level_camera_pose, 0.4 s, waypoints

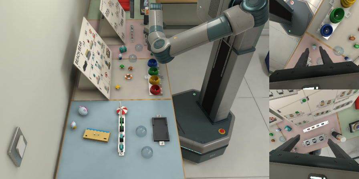R 23 875 1560, 0 100 -1, 46 1 89, 128. L 122 998 1343, 0 100 0, -74 0 -67, 47. Base. Camera 1061, 1 72 69, 100 -1 0
R506719640500600499546501589128 L530750586500600500426500433047 B500500500

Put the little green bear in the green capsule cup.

L530756585500600500420500440047
